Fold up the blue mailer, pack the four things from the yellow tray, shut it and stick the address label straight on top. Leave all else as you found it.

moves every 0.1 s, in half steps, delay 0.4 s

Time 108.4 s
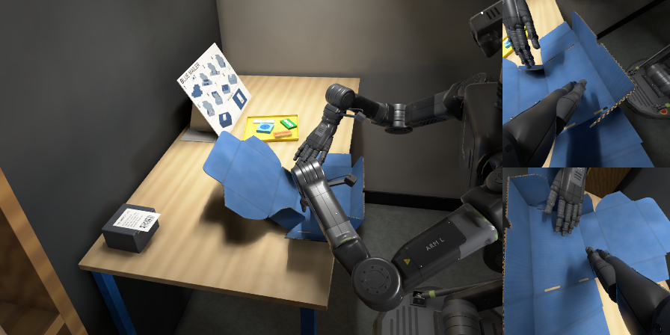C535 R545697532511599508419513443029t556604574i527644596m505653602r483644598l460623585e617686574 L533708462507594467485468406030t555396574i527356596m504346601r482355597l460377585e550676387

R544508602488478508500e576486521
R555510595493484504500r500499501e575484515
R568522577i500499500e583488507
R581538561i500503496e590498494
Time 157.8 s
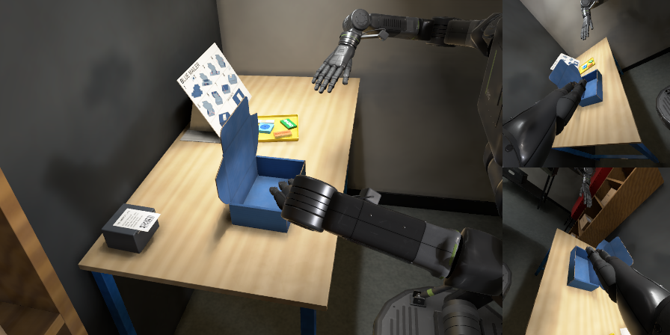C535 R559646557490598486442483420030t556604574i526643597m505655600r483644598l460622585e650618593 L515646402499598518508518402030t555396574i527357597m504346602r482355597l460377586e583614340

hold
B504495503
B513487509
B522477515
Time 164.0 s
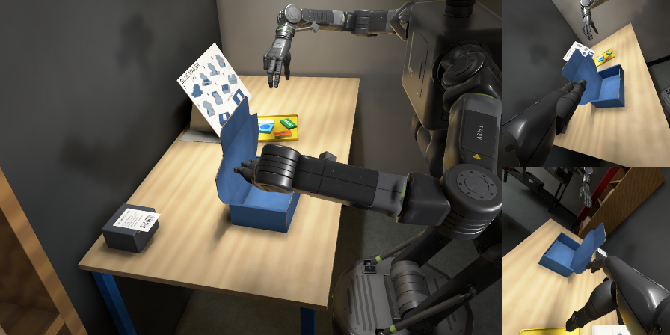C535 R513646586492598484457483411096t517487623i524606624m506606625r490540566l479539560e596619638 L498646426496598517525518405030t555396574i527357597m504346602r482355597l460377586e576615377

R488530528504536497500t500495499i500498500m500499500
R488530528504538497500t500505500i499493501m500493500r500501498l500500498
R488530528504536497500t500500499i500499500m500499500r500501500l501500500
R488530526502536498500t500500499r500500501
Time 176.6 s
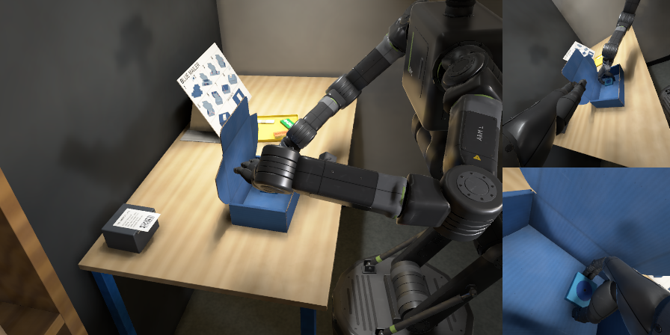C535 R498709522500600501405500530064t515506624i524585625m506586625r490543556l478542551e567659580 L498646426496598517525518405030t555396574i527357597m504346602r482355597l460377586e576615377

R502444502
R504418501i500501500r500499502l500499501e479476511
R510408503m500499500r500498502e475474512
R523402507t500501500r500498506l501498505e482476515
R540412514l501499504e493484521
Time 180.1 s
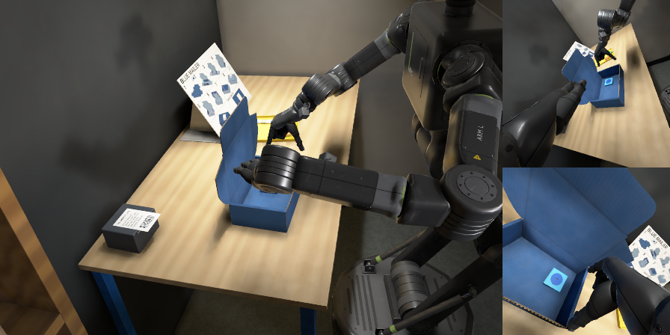C535 R512678531500600500405500532065t515491624i515599626m506543574r490540566l479539559e567653593 L498646426496598517525518405030t555396574i527357597m504346602r482355597l460377586e576615377

R521510602500540500500t501511483i501490484e545494544
R516510601502540500500t500509485i501491492e542492540
R512510599502540498500t500509490i500497498e537490535
R510508596500540498500t500503497i500497500e533488532
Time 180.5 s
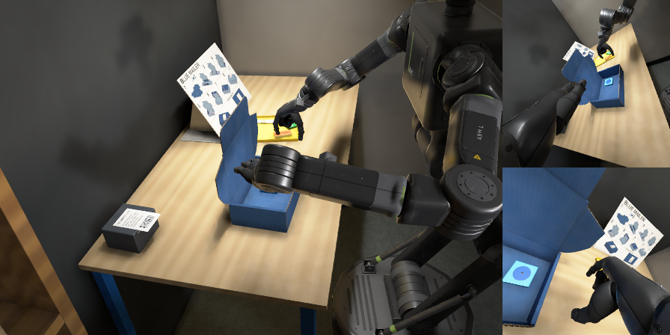C535 R517680551500600500416500554047t515504625i515589625m506543574r490540566l479539559e577653606 L498646426496598517525518405030t555396574i527357597m504346602r482355597l460377586e576615377

R497508593500538500500t500503499
R483508593500540500500i500498499
R467508594500540500500t500504499i500496499m500500498r500500499l500500499
R453510594502540500500t500500499i500499500m501500500r500500501l501500500
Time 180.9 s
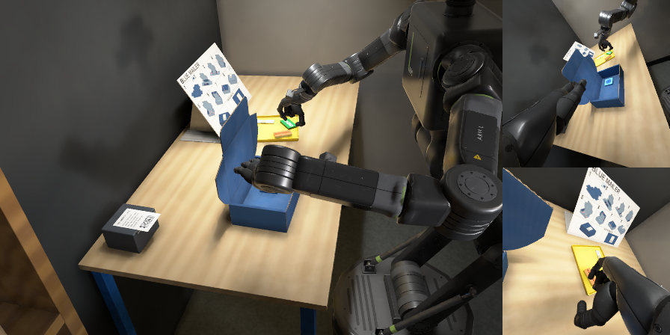C535 R521682575500600500438500578027t516516608i516574608m506543574r490540566l479539559e586651615 L498646426496598517525518405030t555396574i527357597m504346602r482355597l460377586e576615377

R443508593502538502500t500502499i500498499m500500499r500500499l501500499
R439508594500538502500t501500500i500502500m500500501r500500501l500500501e460486490
R439508596500538502500e454482486
R441506595500538502500t500499501e447480479
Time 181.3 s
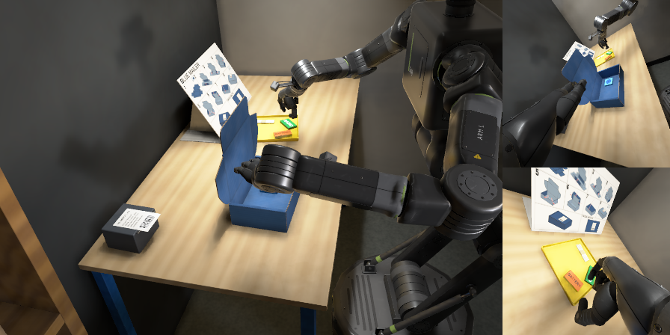C535 R517684595500600499463501593022t516520606i517572607m506543574r490540566l478539559e589649618 L498646426496598517525518405030t555396574i527357597m504346602r482355597l460377586e576615377

R447506596502540502500e444478478
R455508597502540502500
R470506573502528502500
R489500534500512502500
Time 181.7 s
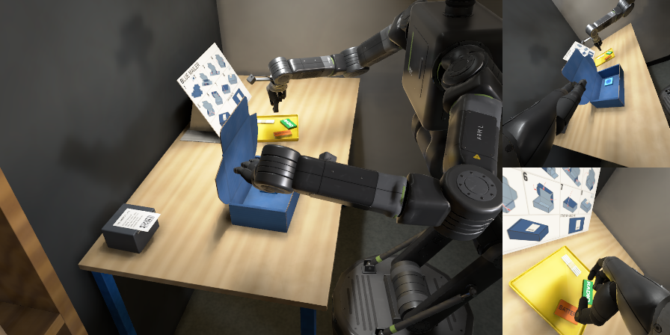C535 R505687614500600499490501600022t517521606i517572607m506543574r490540566l478539560e582647616 L498646426496598517525518405030t555396574i527357597m504346602r482355597l460377586e576615377

R499496508
hold
R502498500502500500500
hold
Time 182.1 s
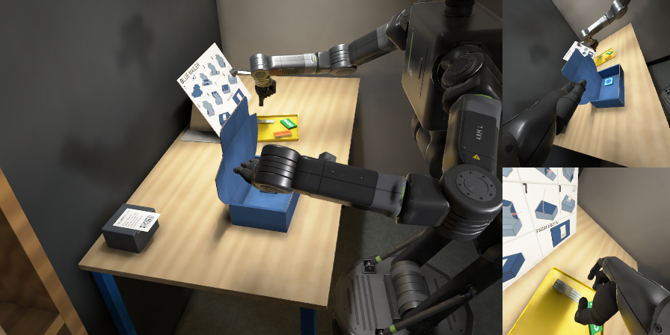C535 R496689633500600499517501599022t516521607i517573607m506543574r490540566l478539560e571642612 L498646426496598517525518405030t555396574i527357597m504346602r482355597l460377586e576615377

R500498500
hold
hold
R502498500
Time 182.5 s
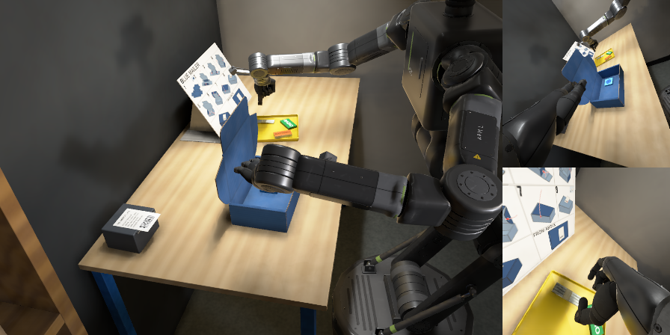C535 R495689634500600500518500598022t516521607i517573607m506543574r490540566l478539560e570642611 L498646426496598517525518405030t555396574i527357597m504346602r482355597l460377586e577615377

R502498498
hold
hold
hold
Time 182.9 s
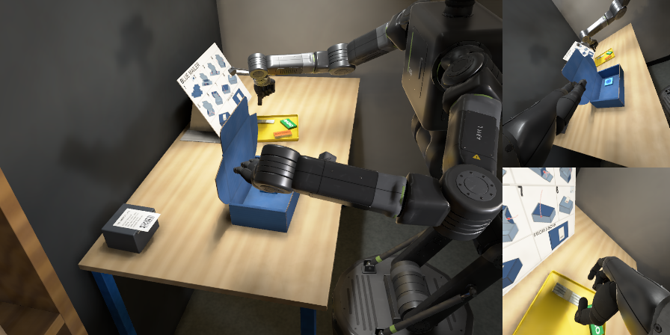C535 R495689634500600500518500598022t516521607i517573607m506543574r490540566l478539560e570642611 L498646426496598517525518405030t555396574i527357597m504346602r482355597l460377586e576615377

R508538503t500501500
R516578502500498500500
R516590502
R508578501
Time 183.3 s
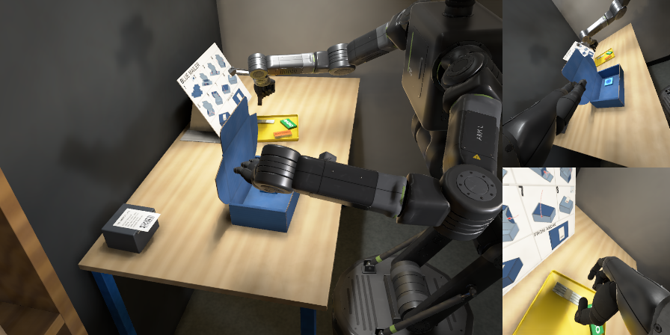C535 R495689634500600500518500598022t516521607i517573607m506543574r490540566l478539560e570642611 L498646426496598517525518405030t555396574i527357597m504346602r482355597l460377586e576615377

R502562500
R502550500
R502536500
R502526502
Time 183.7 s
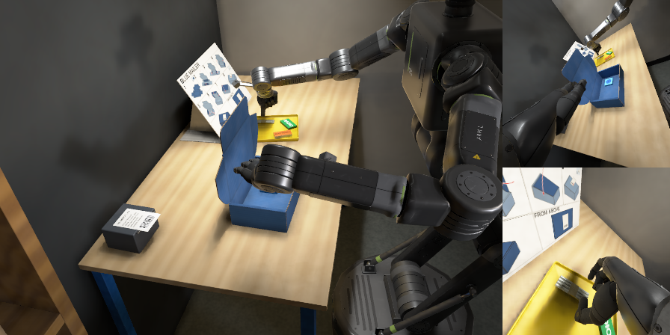C535 R497703634500600500517500598022t516521607i517573607m506543574r490540566l478539560e572646609 L498646426496598517525518405030t555396574i527357597m504346602r482355597l460377586e576615377

R502512502
R502504502
Ri500500501
Rt500499500
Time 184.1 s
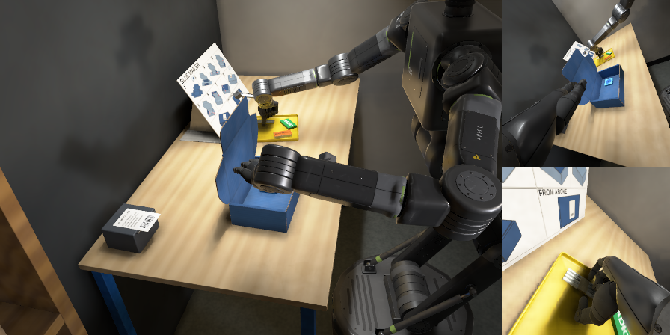C535 R497713634500600500517500598022t516521607i517573607m506543574r490540566l478539560e571649605 L498646426496598517525518405030t555396574i527357597m504346602r482355597l460377586e576615377

hold
Rt501505500i500495501
Rt501505500
Ri501495500
Rt500502500i500495500
Ri500498500
Rt500499500r500500499l501500499
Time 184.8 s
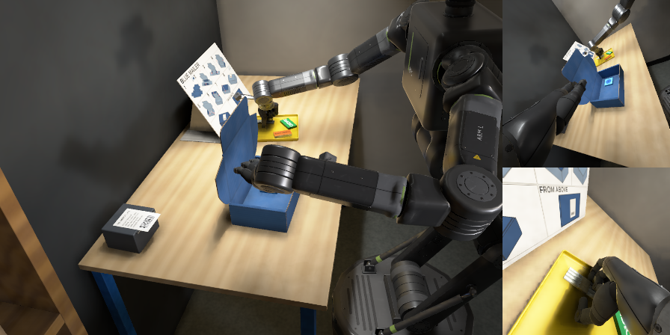C535 R497714634500600501517499598020t517522606i517571607m506543574r490540566l478539560e570649604 L498646426496598517525518405030t555396574i527357597m504346602r482355597l460377586e576615377

Rt500501499i500497499m500500497r500500497l501500497
hold
Rt500504499i500496499m500500497r500500497l501500497
Rm500500497r500500497
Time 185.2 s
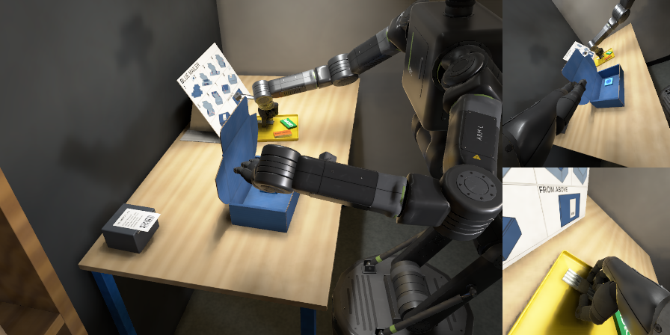C535 R497714634500600500517500598014t517526607i517566607m506543574r490540566l478539560e570649604 L498646426496598517525518405030t555396574i527357597m504346602r482355597l460377586e576615377

Rm500500497r500500497l500500498
Rm500500497r500500497l500500498
Rm500500497l500500498
hold
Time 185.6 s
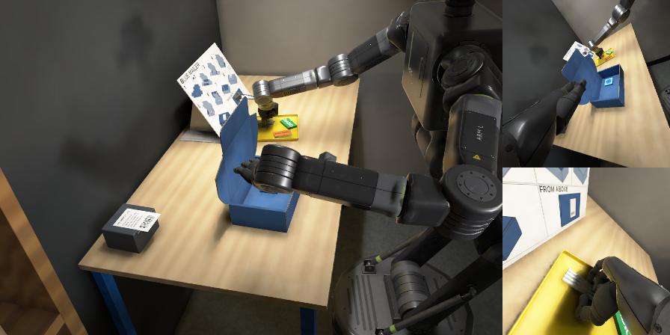C535 R497714634500600500517500598014t517526606i517566607m506543571r490540563l479539556e570649604 L498646426496598517525518405030t555396574i527357597m504346602r482355597l460377586e576615377

Ri501495499m500501498r500501498l500501499e499488510
Re496480517
Re496480517
Rm500500499r500501499l500501499e496484513
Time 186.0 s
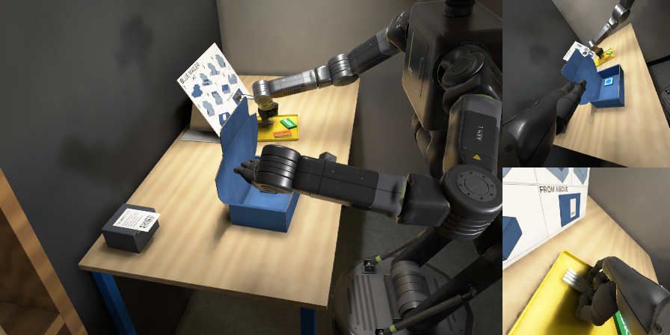C535 R497714634500600500517500598013t517527606i517566607m506544567r490540560l479539554e570649604 L498646426496598517525518405030t555396574i527357597m504346602r482355597l460377586e576615377

hold
hold
R503494504
R503484508
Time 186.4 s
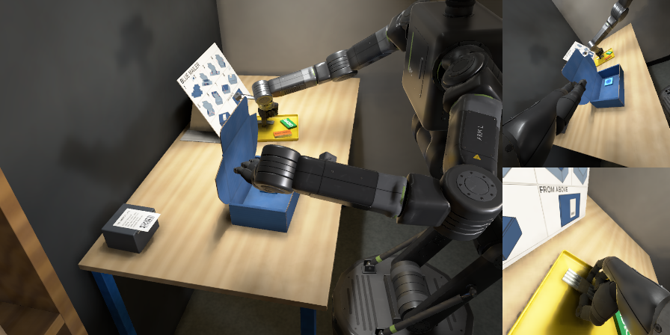C535 R497714634500600500517500598014t517527606i518566607m506545565r490541558l478540553e570646607 L498646426496598517525518405030t555396574i527357597m504346602r482355597l460377586e576615377

R503462508
R503444504
R502436500
R501436494500498500500
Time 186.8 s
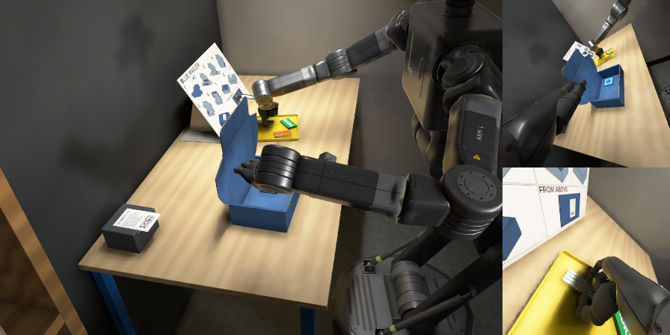C535 R497714634500600500517500598013t517527607i518566608m506544564r490541558l478541552e570645608 L498646426496598517525518405030t555396574i527357597m504346602r482355597l460377586e576615377

R504450457498488500500e513490518
R508464418498478500500e516500514
R516468401500472500500e518506510
R522462402500472500500e515506508
